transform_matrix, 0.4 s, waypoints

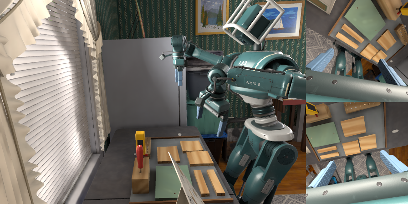R 413 -50 1175, 0 0 -100, 0 -100 0, 110. L 346 325 1065, 6 -33 -94, 44 -84 32, 110. Base. Camera 555 1122 1351, 0 -97 -23, -100 1 -4
right matrix: 1.000 -0.001 0.001 0.413 -0.001 -1.000 0.001 -0.050 0.001 -0.001 -1.000 1.175; gripper: 0.110
left matrix: 0.897 0.439 0.056 0.346 0.431 -0.838 -0.334 0.325 -0.099 0.324 -0.941 1.065; gripper: 0.110
base: 0.000 0.000 0.000

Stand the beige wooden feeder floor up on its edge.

right matrix: 1.000 -0.001 0.000 0.414 -0.001 -1.000 0.001 -0.050 0.000 -0.001 -1.000 1.175
left matrix: 0.991 0.121 -0.050 0.369 0.110 -0.976 -0.186 0.205 -0.071 0.179 -0.981 1.004
